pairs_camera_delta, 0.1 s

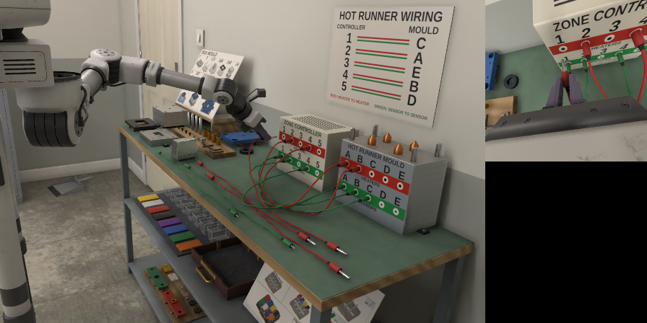R 74 -85 1406, 57 57 60, 53 30 -79, 13. Base. Camera 505, 3 -95 -32

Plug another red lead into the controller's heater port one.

position x=+13 y=+1 z=+6 rotation rx=-0.1 ry=+1.9 rz=+0.6 grip=-13 | base forward=+0 left=+0 turn_left=+0.0
